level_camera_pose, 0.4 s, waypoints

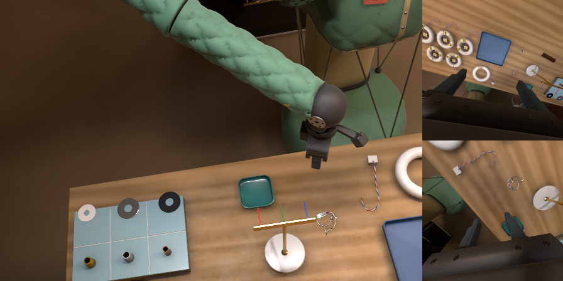R 116 1051 537, 0 100 1, -28 1 -96, 52. L 383 790 341, 0 100 0, -98 0 -18, 110. Camera 2025, -12 87 49, 99 13 0
R529763384500600501472501404052 L596698335500600500402500482110

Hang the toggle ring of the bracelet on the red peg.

R540795359500600500517500401052 L596697335500600500402500482110
